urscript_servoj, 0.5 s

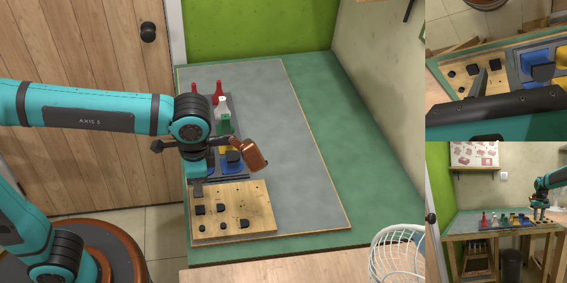R joints 2 -15 116 1 79 -4, 504 -14 61, 0 1 -100, -2 100 1, 36. Base. Camera 520 -623 823, 3 70 -71, 100 -8 -4
servoj([0.0352, -0.2533, 2.0180, 0.0087, 1.3726, -0.0618])
rq_move(172)
set_base([0.000, 0.000, 0.0000])

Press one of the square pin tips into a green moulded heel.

servoj([0.0344, -0.2531, 2.0465, 0.0036, 1.3442, -0.0612])
set_base([0.000, 0.000, -0.0004])
